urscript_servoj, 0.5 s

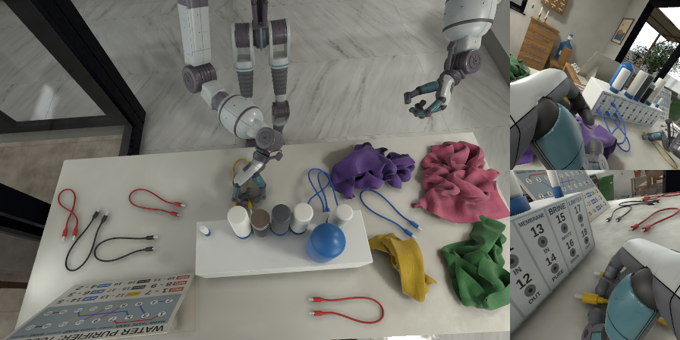R joints 27 11 -40 90 -38 -81 132, 726 -96 3, 70 9 -71, 21 -97 8, 11, tips 24 36 133, 26 81 135, 9 55 93. L joints -42 82 16 97 8 44 118, 479 480 190, 8 -90 -43, -98 0 -19, 12, tips 24 -35 134, 26 -81 136, 9 -54 93. Torso joints 554. Base. Camera 1049 -53 970, -43 -2 -90, 6 100 -5
servoj([0.4783, 0.1895, -0.6955, 1.5709, -0.6615, -1.4218, 2.3101]) # right
rq_move(231) # right
set_thumb([0.024, 0.036, 0.133]) # right
set_index([0.026, 0.081, 0.135]) # right
set_middle([0.009, 0.055, 0.093]) # right
servoj([-0.7303, 1.4277, 0.2844, 1.6875, 0.1396, 0.7679, 2.0609]) # left
rq_move(229) # left
set_thumb([0.024, -0.035, 0.134]) # left
set_index([0.026, -0.081, 0.136]) # left
set_middle([0.009, -0.054, 0.093]) # left
set_torso([0.554])
set_base([0.000, 0.000, 0.0000])

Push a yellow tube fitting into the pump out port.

servoj([0.4721, 0.1940, -0.6726, 1.5878, -0.5967, -1.3990, 2.3255]) # right
set_thumb([0.023, 0.036, 0.133]) # right
set_middle([0.009, 0.054, 0.093]) # right
servoj([-0.7327, 1.4263, 0.2919, 1.6881, 0.1365, 0.7683, 2.0642]) # left
set_middle([0.009, -0.054, 0.092]) # left
set_torso([0.553])
set_base([0.000, 0.000, -0.0002])
